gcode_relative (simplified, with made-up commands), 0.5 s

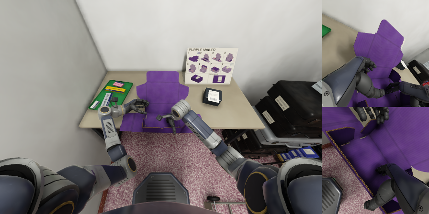R 431 -68 836, -31 -11 -94, 90 29 -33, 96, tips 16 -9 123, 21 105 124, 4 107 125, -13 107 122, -29 105 102. L 523 94 916, -11 -94 -32, -99 8 11, 70, tips 15 -4 125, 21 -89 125, 4 -89 125, -13 -90 122, -27 -90 109. Base. Head 0 52. Camera 103 0 1460, 62 0 -79, 0 -100 0

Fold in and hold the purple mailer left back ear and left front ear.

T2 G91 G1 X-35.6 Y1.6 Z-14.7 A-9.3 B-14.6 C1.2 S70.5
T2 M100 (little) -0.1 -1.9 -0.7
